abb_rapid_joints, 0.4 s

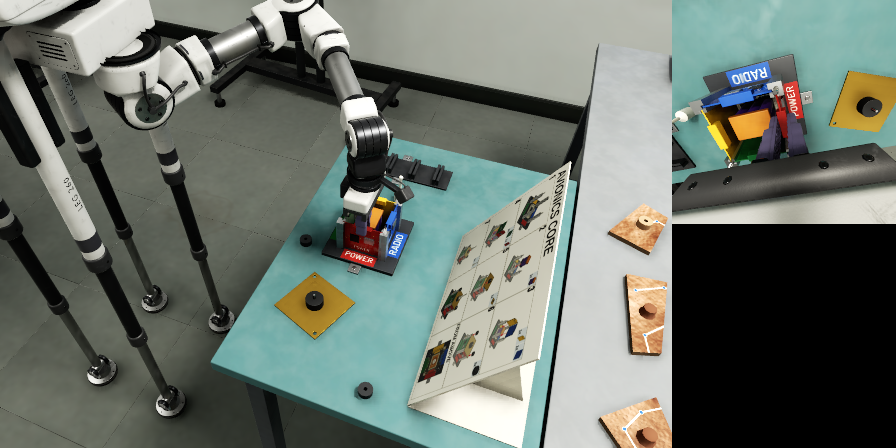R joints -58 103 98 113 81 78 -52, 697 19 89, 0 -1 -100, -2 -100 1, 11. Torso joints 624. Base. Camera 915 -693 884, -25 64 -73, 93 36 -1
MoveAbsJ [-58.3,102.7,97.5,112.8,80.8,77.9,-51.8], vmax, fine, tool0;
g_MoveTo 10.8;
Set_torso [624.4];
Set_base [0.0,0.0,0.0];

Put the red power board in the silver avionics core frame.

MoveAbsJ [-58.3,102.7,97.6,112.9,80.9,77.8,-51.8], vmax, fine, tool0;
g_MoveTo 56.2;
Set_base [0.1,0.0,0.0];
